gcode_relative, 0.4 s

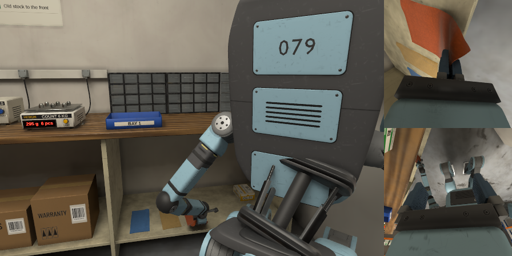R 502 97 1095, 0 0 -100, 0 -100 0, 94. L 268 559 238, 36 36 -86, -62 -60 -51, 3. Camera -863 -145 1162, 81 54 -23, 56 -83 0

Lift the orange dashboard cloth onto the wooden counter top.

T2 G91 G1 X0.1 Y0.4 Z3.7 A-0.8 B1.0 C-0.4 S0.6
